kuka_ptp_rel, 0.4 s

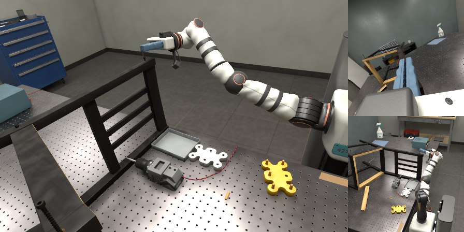R joints 140 65 42 28 -91 -39, 242 -709 373, 94 -33 10, -32 -93 -16, 3. Torso joints 509. Camera 876 -182 627, -68 -47 -56, -51 86 -10

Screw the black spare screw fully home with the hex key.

PTP_REL {A1 -8.74, A2 3.27, A3 6.62, A4 7.72, A5 -0.43, A6 3.97}
GRIP(0.0)
